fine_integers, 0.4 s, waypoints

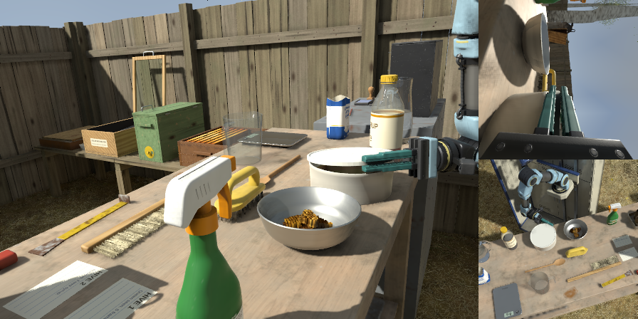R 295 -500 96, 100 -7 1, -2 -11 99, 9. Camera 687 107 328, -19 -94 -29, -97 22 -7
29536,-49968,9581,13162,10905,12414,865

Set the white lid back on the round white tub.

29617,-49357,8516,12790,11218,11971,0
